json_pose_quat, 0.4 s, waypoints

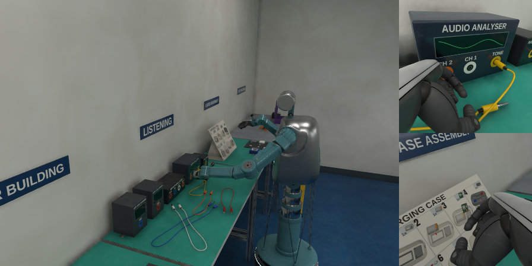R 521 -382 1086, 72 42 -55, 50 -87 0, 7, tips 18 31 106, 18 63 108, 6 44 74. L 594 276 859, -10 -69 -71, -99 14 1, 7, tips 17 -31 106, 18 -63 108, 6 -44 74. Base. Camera -89 2051 1710, 36 -90 -26, -93 -38 1
{"right": {"position": [0.521, -0.382, 1.086], "rotation": [0.124, -0.849, -0.227, -0.460], "gripper": 0.007, "thumb": [0.018, 0.031, 0.106], "index": [0.018, 0.063, 0.108], "middle": [0.006, 0.044, 0.074]}, "left": {"position": [0.594, 0.276, 0.859], "rotation": [0.288, 0.609, -0.697, 0.246], "gripper": 0.007, "thumb": [0.017, -0.031, 0.106], "index": [0.018, -0.063, 0.108], "middle": [0.006, -0.044, 0.074]}, "base": [0.000, 0.000, 0.000]}

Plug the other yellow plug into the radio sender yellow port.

{"right": {"gripper": 0.008, "thumb": [0.018, 0.031, 0.107], "middle": [0.005, 0.044, 0.074]}, "left": {"position": [0.591, 0.237, 0.831], "rotation": [0.216, 0.629, -0.723, 0.188], "thumb": [0.018, -0.031, 0.106], "index": [0.019, -0.062, 0.108], "middle": [0.006, -0.044, 0.075]}}
